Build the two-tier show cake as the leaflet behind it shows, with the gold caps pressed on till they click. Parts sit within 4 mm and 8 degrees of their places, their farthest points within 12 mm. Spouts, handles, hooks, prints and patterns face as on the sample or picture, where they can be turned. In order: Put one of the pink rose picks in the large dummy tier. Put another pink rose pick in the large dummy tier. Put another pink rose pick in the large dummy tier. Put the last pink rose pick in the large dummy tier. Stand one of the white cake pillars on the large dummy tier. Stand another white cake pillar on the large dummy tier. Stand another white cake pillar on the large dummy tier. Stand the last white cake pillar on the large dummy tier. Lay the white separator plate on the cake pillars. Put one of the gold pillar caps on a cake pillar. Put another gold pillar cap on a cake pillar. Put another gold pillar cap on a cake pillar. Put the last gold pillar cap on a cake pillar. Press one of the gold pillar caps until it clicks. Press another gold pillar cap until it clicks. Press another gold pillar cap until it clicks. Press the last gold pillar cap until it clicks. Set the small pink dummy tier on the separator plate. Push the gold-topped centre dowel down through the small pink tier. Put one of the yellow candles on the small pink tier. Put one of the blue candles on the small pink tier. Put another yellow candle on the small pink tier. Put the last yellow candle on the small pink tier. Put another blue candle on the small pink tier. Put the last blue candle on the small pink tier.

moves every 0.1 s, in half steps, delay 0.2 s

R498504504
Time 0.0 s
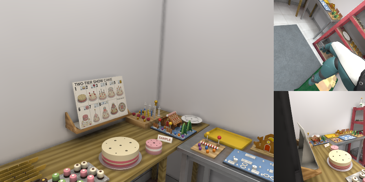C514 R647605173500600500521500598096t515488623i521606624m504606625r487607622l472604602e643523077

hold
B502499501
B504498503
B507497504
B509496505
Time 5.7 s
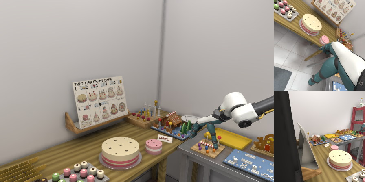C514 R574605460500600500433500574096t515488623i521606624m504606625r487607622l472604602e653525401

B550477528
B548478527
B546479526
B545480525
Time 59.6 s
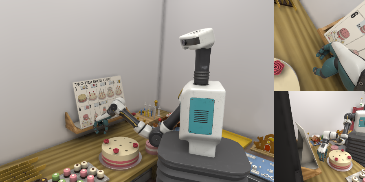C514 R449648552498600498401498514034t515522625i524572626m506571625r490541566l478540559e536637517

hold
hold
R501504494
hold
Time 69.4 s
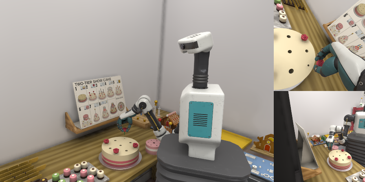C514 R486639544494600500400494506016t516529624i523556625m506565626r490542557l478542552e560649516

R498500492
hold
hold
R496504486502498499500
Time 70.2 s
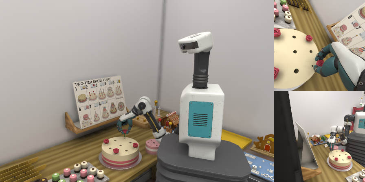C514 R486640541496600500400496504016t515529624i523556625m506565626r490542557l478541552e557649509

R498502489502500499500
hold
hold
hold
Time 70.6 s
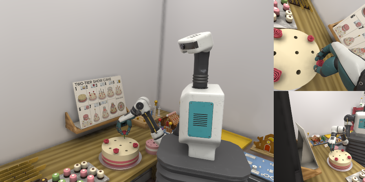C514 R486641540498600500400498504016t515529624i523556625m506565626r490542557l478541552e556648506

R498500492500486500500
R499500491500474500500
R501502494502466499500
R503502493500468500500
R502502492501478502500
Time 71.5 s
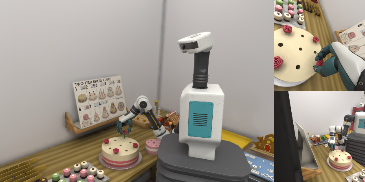C514 R487641540498600500402498481016t515529624i523556625m506565626r490542557l478541552e560649521

hold
hold
R500500493
hold
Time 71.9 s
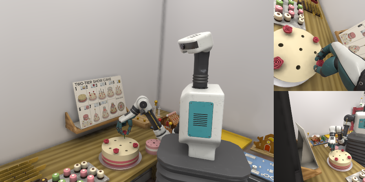C514 R487641540498600500402498481016t515529624i523556625m506565626r490542558l478541552e561649521

hold
R498502492
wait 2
R498508492
R496516493
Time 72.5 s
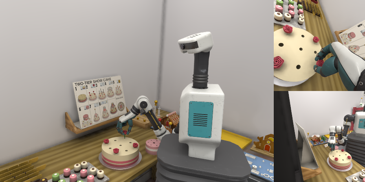C514 R487641540498600500402498482016t515529624i523556625m506565626r490542558l478541552e561649521

R498526492
R499532494
R499534494
R499532494t498506499m500494498r500500499
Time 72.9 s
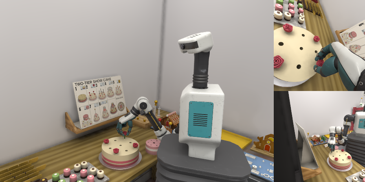C514 R487643540498600500402498482016t516529624i523556625m506565625r490542558l478541552e564649520

R498520492t501504500i500499500m500499500
Rt500500502i501497501m500498502r500498508l501498507
Rt501501502
Rt500502501i500496500m500497501
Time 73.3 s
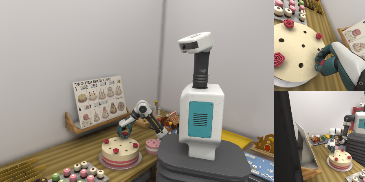C514 R487648540498600499402498482008t514535623i523556625m506559624r490542558l478541552e567650519

Rt500504500i500496500m500495500
R500502496t500488500i500516500m500511500l500500501
R501502497t501482499i501519500m500515500
R500500500t501480499i501517500
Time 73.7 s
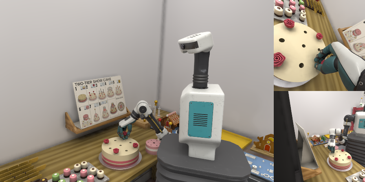C514 R487648540498600500402498482002t515537625i524552626m506556626r490540566l479539559e567650519

R499500503t500485498i499509499
R499500506t500496500i499502500
R497500507t500503501
R498498504t500506501
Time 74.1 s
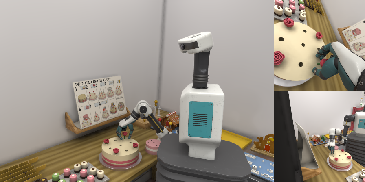C514 R487648542498600500402498482039t515517623i524571626m506571626r490540566l479539560e568650523

R496494500
R497490495
R496484493
R498482492
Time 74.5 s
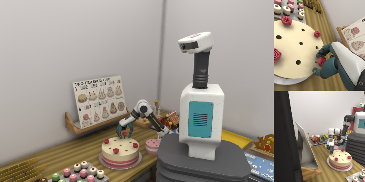C514 R487647543498600500402498482034t515522624i524571626m506571626r490540566l479539560e568649526

R498480492
R498484492
R498490492
hold
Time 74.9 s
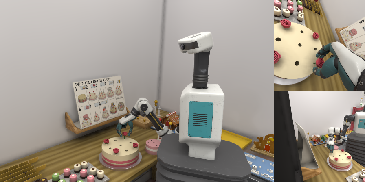C514 R487644543498600500402498482034t515522624i524571626m506571626r490540566l479539560e567649527

hold
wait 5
R498502497501500497500t500504501i500493500m500495500
R498502501t500504501
R498500501501500497500t500504500i500493499m500494500
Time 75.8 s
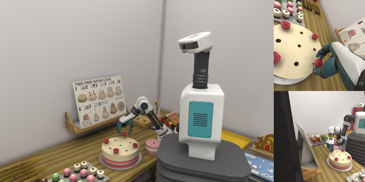C514 R487643543498600500402498482033t515522624i524570626m506571626r490540566l479539560e566648528

Rt499506500i500493500m500494500
Rt499502499i500498499m500499499
Rt500507498i499497499m500498498r500500499l500500499
Rt501513497i499495498m500496498r500500497l500500498
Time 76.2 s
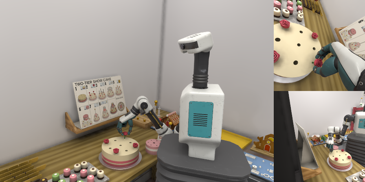C514 R488643544500600499402499482024t516526625i524564626m506566626r490540566l479539560e566648530

Rt502516496i499493498m500493498l501500497
Ri499492498m500492498r500500497
Rt501515496i498491498m500491497r500500497l501501497
hold
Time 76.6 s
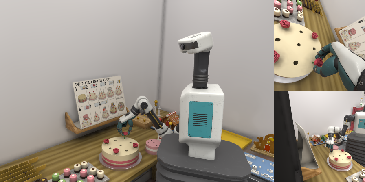C514 R488643544500600499402499482021t515528624i524563626m506566626r490540563l479539557e566648530

R496504490t501516495i498491497r500500497l500500498
R495508484r500500497l500500498
R496514482502500499500l500500498
R495520484i499492498r500501497l500501498
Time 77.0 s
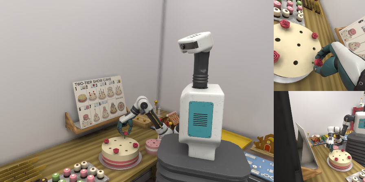C514 R487643544499600499402499482021t515528624i524562626m507566625r490540560l479539555e565648529

R496526490
R498528492
R500524493t503517496r500501499l500501499
R499518494
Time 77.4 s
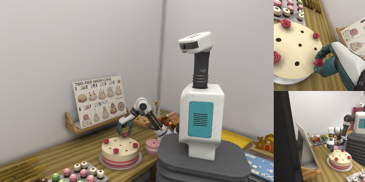C514 R487645543500600500402500482021t515528624i524561626m507565625r490541558l479540552e565649525

hold
Rt501516496r500501499l500501499
hold
hold
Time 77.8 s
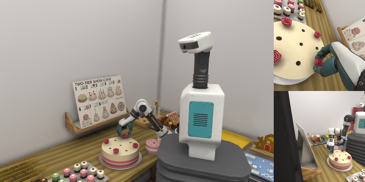C514 R487647543500600500402500482020t517528624i524562626m507565625r490541557l478541551e567649525

R500510496
R500512496
hold
R500512496
hold
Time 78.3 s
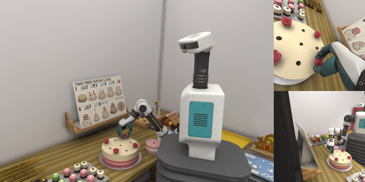C514 R487647543499600500402499482020t517528624i524562626m507565625r490542556l478542551e567649525

hold
R500506496t500508498i499496499m500496499
R499502494t499500500i500499500m500499500
Rt500498500i500502500m500502500
Rt500496500i500504500m500504500
Rt500494500i500510500m500507500r500499502l500499501
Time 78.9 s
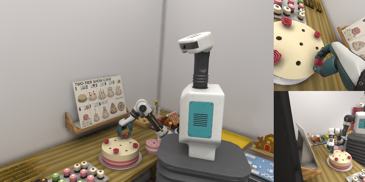C514 R487647543500600500402500482023t517526625i524563626m507566625r490542556l478542551e567649525

R499502494t499494500i499510499m500506500r500499506l501497503
Rt499498500i499506499m500502500r500500505l500499504
Ri499501500r500499503l500499503
R497486495t499498500i500502500m500502500r500500502l501499506
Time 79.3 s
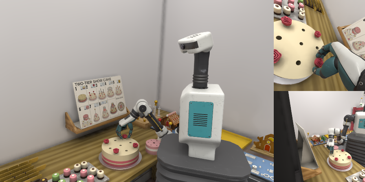C514 R487648543500600500402500482036t516521625i524572626m507573625r490541559l478540553e567649525

R496464498501504502500
R492444521501514502500r500500502
R486438553501526502500r500500502
R484440585501536502500
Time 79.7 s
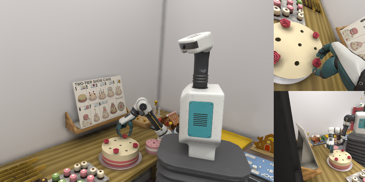C514 R487643544499600500401499483040t516520625i524574625m507574625r490541562l479539559e565649526

R485442601501540502500r499500502
R489446605503540501500
R492446606503540501500r500500502
R498448607503540501500
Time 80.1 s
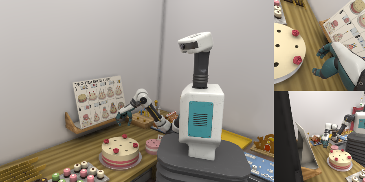C514 R485632561499600500400499506041t515519625i524575625m507575625r490541565l479539559e564641547

R500450608502540503500
R504450610502538503500
R509452610501538502500
R514450611503536501500
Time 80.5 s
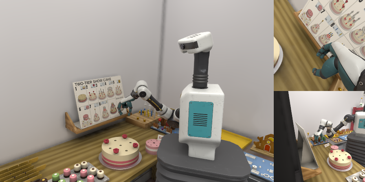C514 R485622582498600501405498531041t515519625i524575625m507575625r490541566l479539559e570626568

R516452610503536501500
R521452611503534501500
R523456610503534501500
R529454612503534501500
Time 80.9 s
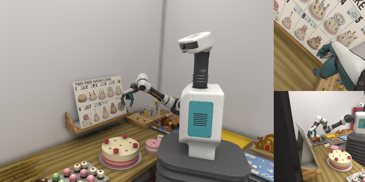C514 R488612606498600502417497555041t515519625i524575625m507575625r490541566l479539559e577607583

R531458608503532501500
R537460606503530501500
R542462606503530501500
R547464607503530501500
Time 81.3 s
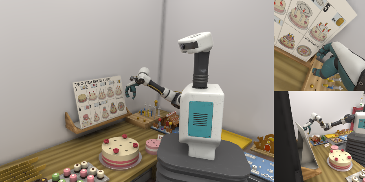C514 R494604628498600503430496571041t515519625i524575625m507575625r490541566l479539559e578598586

R549468603501528502500
R555474600501528502500
R562478601503528501500
R570486598503526501500
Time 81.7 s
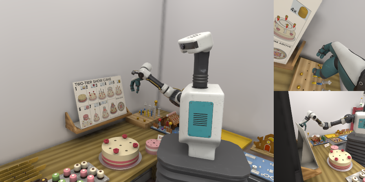C514 R501598646498600504443496582041t515519625i524575625m507575625r490541566l479539559e575595587

R575494595503526501500
R582508591503524501500
R585524584502524499500
R582548572502522499500
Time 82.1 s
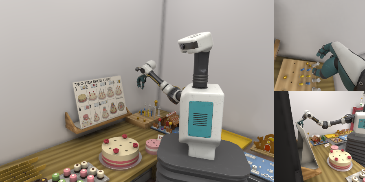C514 R513595667498600505458495591041t515519625i524575625m507575625r490541566l479539559e571591588

R579568560503522501500
R568590542503522501500
R560602529503522501500
R546612514503520501500
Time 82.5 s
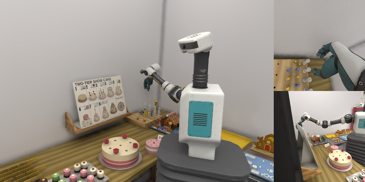C514 R527605682499600505471495596041t515519625i524575625m507575625r490541566l479539559e573588589

R534614502503520501500
R524600493503516501500
R516580488
R512548485503506501500
